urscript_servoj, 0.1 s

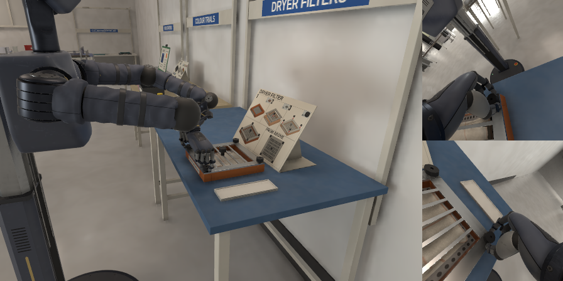R joints 80 8 -101 86 62 -110 149, 516 -53 920, 0 -1 -100, 34 -94 1, 14, tips 12 28 124, 18 69 126, 7 45 62, -10 43 56, -22 42 51. L joints 84 27 -106 65 122 -95 -130, 509 182 919, 0 1 -100, 96 26 0, 12, tips 15 -27 124, 19 -63 125, 7 -45 62, -10 -43 56, -22 -42 51. Torso joints 747. Base. Camera 236 -964 1388, 29 89 -36, 95 -31 0
servoj([1.3960, 0.1437, -1.7606, 1.5007, 1.0850, -1.9147, 2.5986]) # right
rq_move(217) # right
set_thumb([0.012, 0.028, 0.124]) # right
set_index([0.018, 0.069, 0.126]) # right
set_middle([0.007, 0.045, 0.062]) # right
set_ring([-0.010, 0.043, 0.056]) # right
set_little([-0.022, 0.042, 0.051]) # right
servoj([1.4716, 0.4721, -1.8444, 1.1327, 2.1265, -1.6614, -2.2682]) # left
rq_move(223) # left
set_thumb([0.015, -0.027, 0.124]) # left
set_index([0.019, -0.063, 0.125]) # left
set_middle([0.007, -0.045, 0.062]) # left
set_ring([-0.010, -0.043, 0.056]) # left
set_little([-0.022, -0.042, 0.051]) # left
set_torso([0.747])
set_base([0.000, 0.000, 0.0000])

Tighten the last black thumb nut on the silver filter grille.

servoj([1.4012, 0.1545, -1.7666, 1.5242, 1.0683, -1.8950, 2.5727]) # right
rq_move(203) # right
set_thumb([0.013, 0.023, 0.124]) # right
set_index([0.018, 0.072, 0.126]) # right
set_middle([0.007, 0.045, 0.063]) # right
set_ring([-0.011, 0.042, 0.056]) # right
set_little([-0.021, 0.041, 0.051]) # right
servoj([1.4632, 0.4995, -1.8216, 1.1504, 2.1527, -1.6113, -2.1821]) # left
rq_move(212) # left
set_thumb([0.014, -0.023, 0.124]) # left
set_index([0.019, -0.066, 0.125]) # left
set_middle([0.007, -0.045, 0.063]) # left
set_little([-0.021, -0.041, 0.051]) # left
set_base([0.000, 0.000, -0.0005])
